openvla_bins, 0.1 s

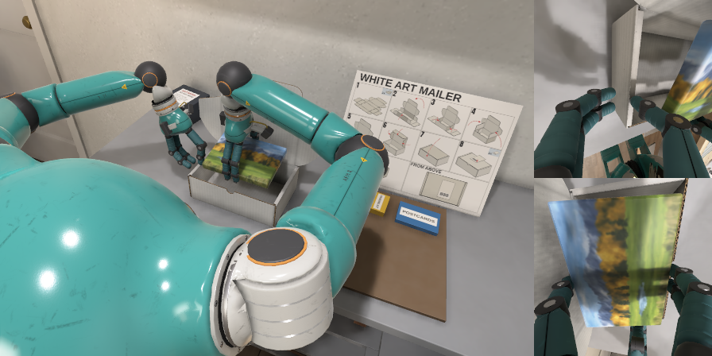R -60 -52 916, 3 62 79, -39 73 -56, 124, tips 0 -76 145, 12 65 147, -12 66 147. L -191 -47 965, 34 80 49, 85 -4 -53, 20, tips 0 19 146, 12 -18 146, -12 -18 146. Base. Camera 1503, 5 -74 -67

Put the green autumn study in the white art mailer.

128 131 131 128 128 128 220 128 128 128 128 128 128 128 128 128 128 128 128 128 128 128 37 128 128 128 128 128 128 128 128 128 128 128 128
